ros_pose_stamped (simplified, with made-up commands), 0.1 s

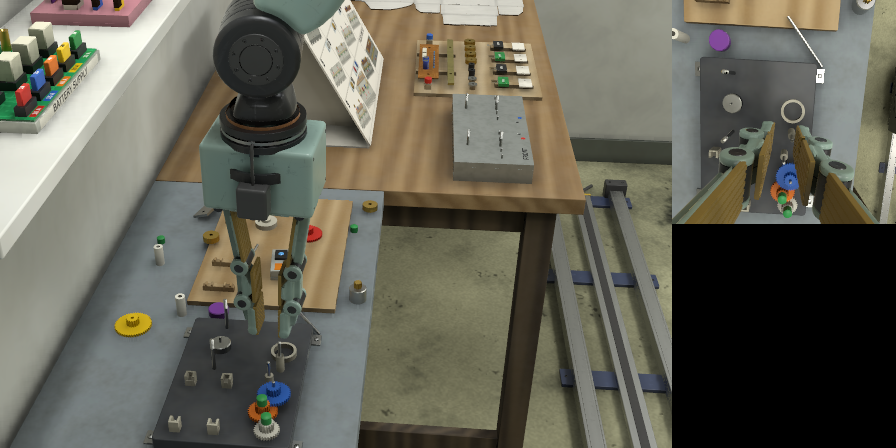R 710 24 98, 2 -2 -100, -100 8 -2, 23. Base. Camera 542 871 759, 9 -84 -53, -99 -10 0
pose: {position: {x: 0.7101, y: 0.0238, z: 0.0981}, orientation: {x: 0.679, y: -0.734, z: 0.014, w: 0.002}}
gripper: {position: 0.0233}
base: {forward: 0.0000, left: 0.0000, turn_left: 0.000}

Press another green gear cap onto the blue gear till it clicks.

pose: {position: {x: 0.7217, y: -0.0393, z: 0.1061}, orientation: {x: 0.695, y: -0.718, z: 0.031, w: 0.015}}
base: {forward: 0.0000, left: -0.0001, turn_left: 0.000}
